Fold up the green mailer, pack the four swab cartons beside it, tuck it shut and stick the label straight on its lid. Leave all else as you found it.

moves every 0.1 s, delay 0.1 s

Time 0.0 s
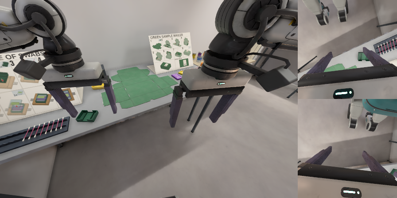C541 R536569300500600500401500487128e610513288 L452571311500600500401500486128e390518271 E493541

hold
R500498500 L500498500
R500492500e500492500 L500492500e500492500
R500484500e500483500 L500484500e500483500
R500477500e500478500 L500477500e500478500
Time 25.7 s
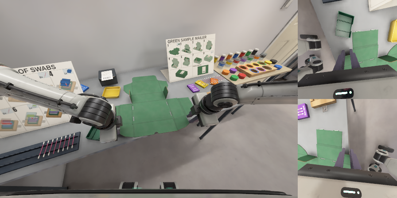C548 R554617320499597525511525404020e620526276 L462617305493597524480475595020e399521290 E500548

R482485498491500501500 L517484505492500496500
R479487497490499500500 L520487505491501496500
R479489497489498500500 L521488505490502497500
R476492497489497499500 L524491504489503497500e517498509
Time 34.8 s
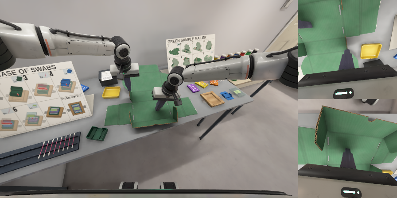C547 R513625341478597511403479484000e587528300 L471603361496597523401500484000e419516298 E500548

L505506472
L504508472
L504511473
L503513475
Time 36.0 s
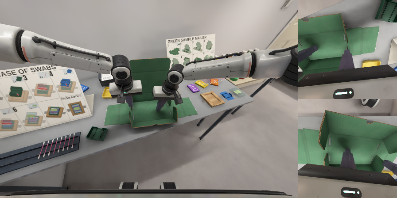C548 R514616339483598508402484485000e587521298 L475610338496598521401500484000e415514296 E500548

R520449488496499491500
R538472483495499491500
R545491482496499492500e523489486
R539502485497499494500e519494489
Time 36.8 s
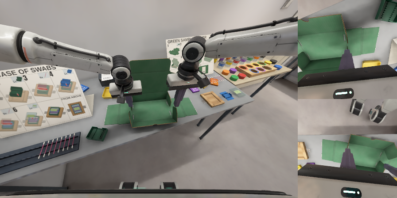C548 R535600329500600500401500483000e596512291 L475611338496598521401500484000e415514296 E500548

hold
R499506499500502500500
R498512498500504500500
R498511502
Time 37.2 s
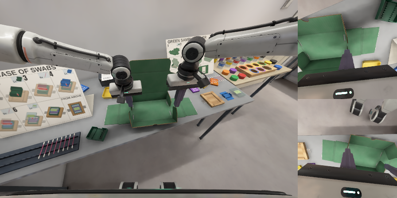C548 R535602329500600500401500485000e596513292 L475611338496598521401500484000e415514296 E500548

R499507508
R499506514
R498509519
R497511521
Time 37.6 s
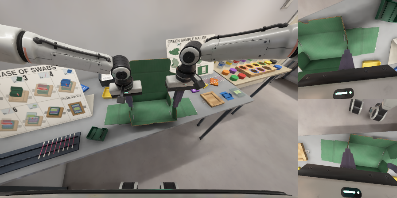C548 R534604334500600500401500487000e593515294 L475611338496598521401500484000e415514296 E500548

R497513520
R498515518
R499516516
R499513511
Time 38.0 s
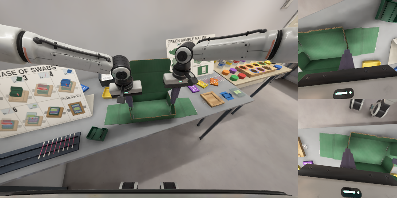C548 R533608342500600500401500487000e588520298 L475611338496598521401500484000e415514296 E500548

R499509505e494502503 L500501501500500500536
R500506502 L500493501
L500485499500501500500
L501487493503502500500
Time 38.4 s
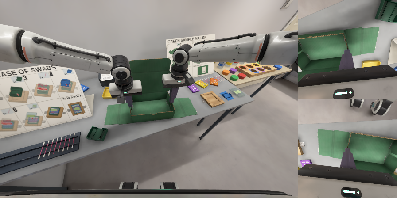C548 R533611345500600500401500487000e587520298 L475609338496598521401500484000e414513295 E500548

L502498487505503501500
L501513494
L500526504e506510506
L499533508e508515508
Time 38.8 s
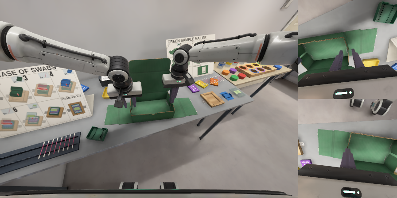C548 R533611345500600500401500487000e587520298 L475610335496597526401500487036e415513296 E500548

L499531508500500500464
L501520506
L502509504
L502503502
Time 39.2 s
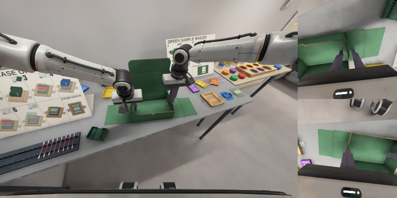C548 R533610345500600500401500487000e587520298 L475621338496597526401499487035e417518298 E500548

R503501499 L502501501
R518486499499500506500 L502500500
R535471499498500512500
R549474500498500514500 L501500500500500499500
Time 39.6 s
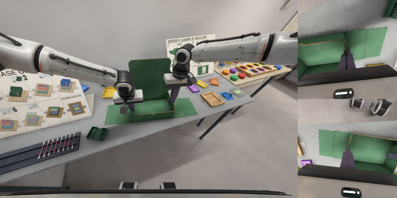C548 R538606344494600499401494487000e598519293 L476621338496597526401500487002e418518298 E500548

R555490500498500514500e550510468 L500500500500500498500
R557508501498500514500e542518471 L499500500501500496500
R556519503498500514500e533525475 L499500500501500495500
R554526503498500514500e523527482 L499500500501500494500
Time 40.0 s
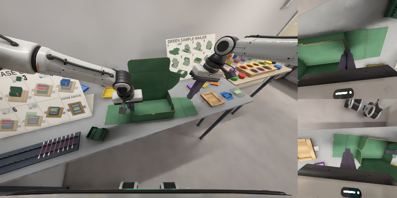C548 R565605345470595496405470487000e616527281 L476621338501596527401505487002e414519297 E500548

R548529503498500513500 L499500500501500494500
R517532500499500508500 L499500500500500496500
R485532497 L500500500500500497500
R480520498
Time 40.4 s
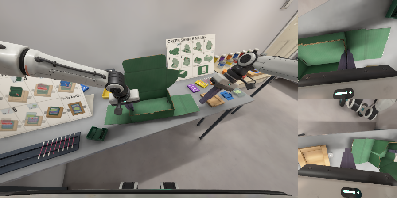C548 R574617345458590494410457488000e618536279 L475621338506596527401510487002e410520295 E500548

R492507499
hold
hold
R496499500
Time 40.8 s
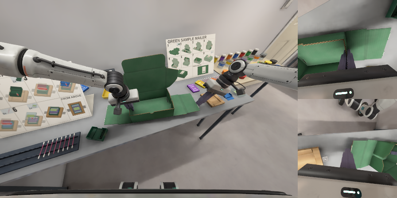C548 R571621345459591494410458488000e618537279 L475621338507596527401511487002e409520295 E500548

R492497499
R489484499 L501500500
R487470499500500501510e500486500
R483467498500500501509e500484499 L503500500500500500500
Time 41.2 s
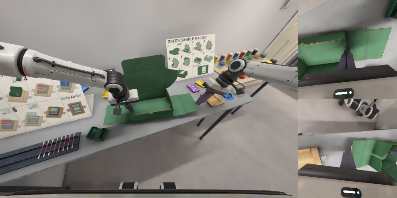C548 R569616344459591494410459488000e618534279 L475621338506596527401510487002e410520295 E500548

R481473498500500500524e498487501 L504500500500500501500
R480478497e497489502 L504500500500500502500
R478482497499500500540 L504500500500500503500
R478487497 L503500501500500503500
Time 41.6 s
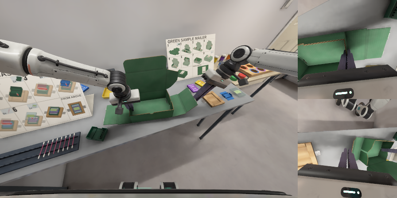C548 R560604343459591494410459488014e617529280 L475621338501596526401504487002e414519297 E500548

R478492497500500501540 L503500501500501503500
R478494497500500500521 L503500501500501502500
R478495497501500498518 L503500500500500501500
R477497496503501498500
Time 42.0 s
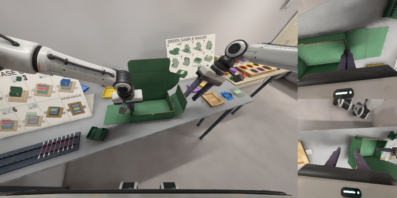C548 R552600342459591494410459488067e615527281 L476621338497597526401500487002e417519298 E500548

R476500495505502499500
R477504494508503498500e501492497
R476507493510504498500e502491496
R477511493511504499500e503495496
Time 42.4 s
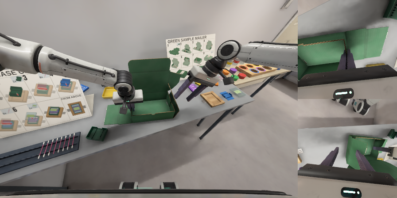C548 R542601340462592505408463488072e615524281 L476621338497597526401500487002e417518298 E500548

R480515493511504499492e501497498
R483517493510503499500e498497501
R483517493509502499480
R483515494508502495500
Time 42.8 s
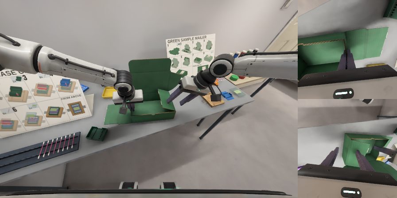C548 R532608337464590524407466488072e615522281 L476621338497597526401500488002e417519298 E500548

R486515495507502491475 L500500501
R492515498505501488500
R497514501503500487500
R498515502501500488500
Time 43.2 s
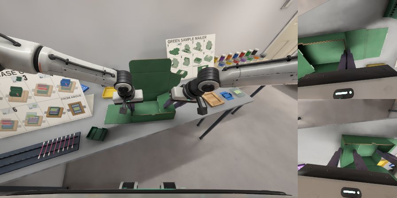C548 R528612336478592532403481487047e605519288 L476621338497597526401500487002e417519298 E500548

R499516503501500489493
R500514503501500489495
R500513502501500491490
R503510502501500492490e483497508
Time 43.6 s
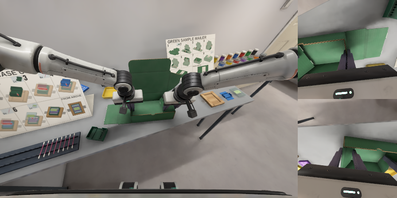C548 R529617337494594534401498487041e595519294 L476621338497597526401500487002e417519298 E500548

R507507502500500494490
R510503502500500496490
R510501502500500499469
R507500501
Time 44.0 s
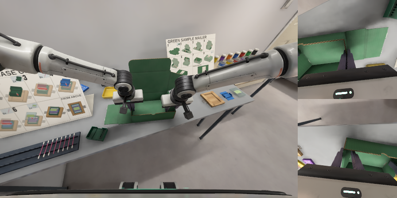C548 R531619337500594535401505487032e593518295 L476621338497597526401500487002e417519298 E500548

R505500501499500501500
R504500501499500502500
R503503500500500501500
R500503500500500501500
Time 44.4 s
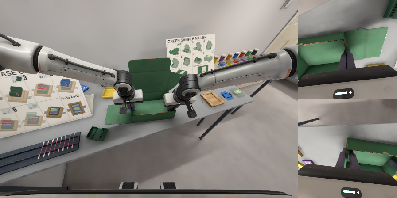C548 R533619338496594534401501487009e597518293 L476621338496597526401500487002e417519298 E500548

R500504500
R499507501500499500497
R499510501500499500506
R499512502
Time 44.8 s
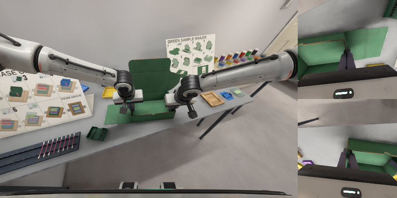C548 R533620338496594534401500487009e597519294 L476621338496597526401500487002e417519298 E500548

R500513502499500500500e500512503
R500517503e502516503
R500517502e501516503
R500513501e501513502
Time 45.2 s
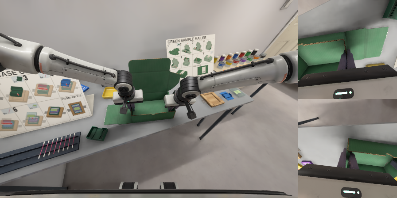C547 R533622339496594534401501487010e598523294 L476621338497597526401500487002e417519298 E500548

R500511501e499508502
hold
hold
R500505500 L501501501500500500520
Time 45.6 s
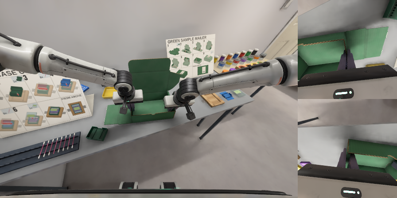C547 R533623339496594534401501487009e598524294 L476621338496597526401500487002e417519298 E500548

R500502499 L501498500
L501485497
L502470493e496480493
L503459490e492474489
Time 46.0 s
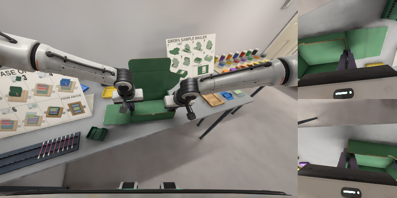C548 R532623338495594534401500487009e598524294 L476614336496596526401499487022e417514297 E500548

L496462489499500498478
L477471492496501493500
L457481495494502488500
R501501500499500500500 L445493494493502485500
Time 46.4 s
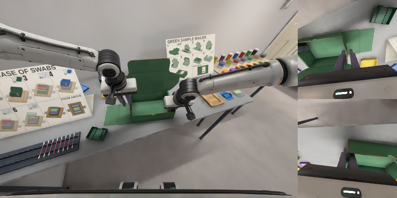C548 R532623338495594534401500487009e598524294 L464601332509597521401512489000e399511287 E500548

R501501501499500502500 L444502492493501485500e436525453
R501501501499500504500 L447513491493501485500e449529454
R501501501499500505500 L448522491493502486500e460532458
R501501501499501505500 L449528491493502486500e470532463
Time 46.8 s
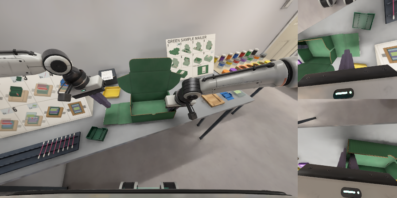C548 R533623338491594533401495486009e601525292 L444605329529595512405530489000e376523266 E500548

R501501501499501505500 L456529492494502486500e480525471
R501501500499500505500 L486531496496502492500e496516496
L516532502499501498500e508508517
R500501500499500502500 L523521503
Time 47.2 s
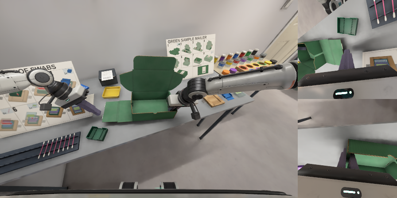C548 R533623338485593533402489486009e604526290 L436619327542590505410543489000e372531263 E500548

L514504502
L509484501
R499501500 L512469502500500500510
R498501500500500499500 L516467502500500500509
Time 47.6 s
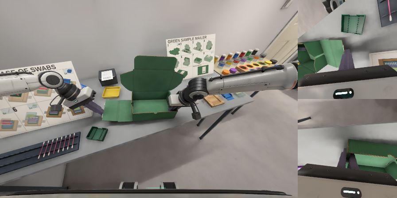C548 R533623338485593533401489487009e605526290 L441614328541591506410542488000e373529265 E500548

R498501500500500497500 L519472502500501500524
R498501500500500497500 L521478502
R498501500500500497500 L523481502500500500540
R498501500500500496500 L523486502e509489511
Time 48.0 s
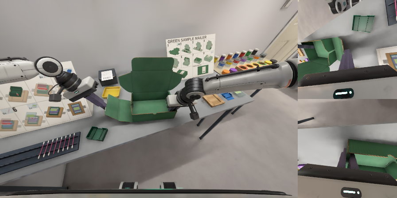C548 R533623338491594533401495487009e601525292 L449604329541591506410542488004e376526268 E500548

R498501500500500497500 L521491502500501500540e510490512
R497501500500500498500 L522494503500501500531e512492514
L523496503500500501528
L524496502502499502500
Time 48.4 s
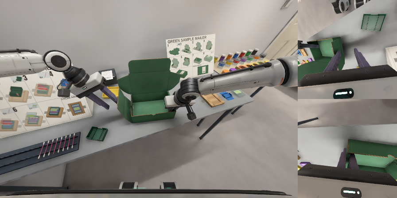C548 R533623338496594534401500487009e598524294 L458601330540591506409541488072e381522273 E500548

R499501500500500500500 L524498501505498503500
L525502500508497504500
L526507500510496504500
L524510500510496503500e517487512
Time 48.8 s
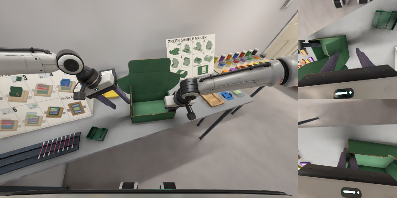C548 R533623338496594534401501486009e598524294 L469601330534592518408537488071e386517278 E500548

L522514498510496503493e518489513
L520516497509497503500e517499515
L519517497508497503481e518510518
L517516498506498507500
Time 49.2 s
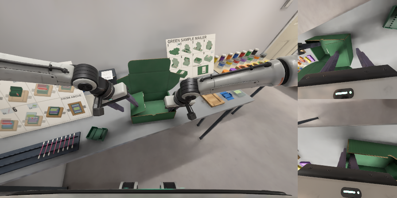C548 R533623338496594534401501486009e598524294 L479608330527590534406533488055e394516285 E500548

L514515499505498511481
L509515501502499513500
L503515502500500513500
L501516503498500512500
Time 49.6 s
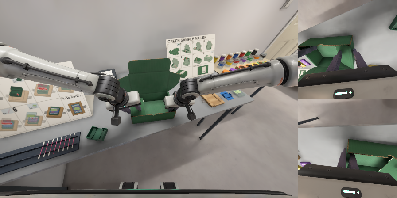C548 R533623338496594534401501486009e598524294 L482613330509593536402515487048e409515294 E500548

R498501501 L501517503498500511494
L500515503498500510500
L500513503499501509490
L496510502499501507490
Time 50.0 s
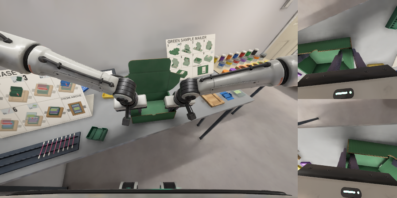C548 R533623338496594534401501487009e598524294 L480618331494594534401499486034e421516298 E500548

L496508501499501505490
L493506500499500503490
L492505500499500501490e498499499
L491505499499500500490
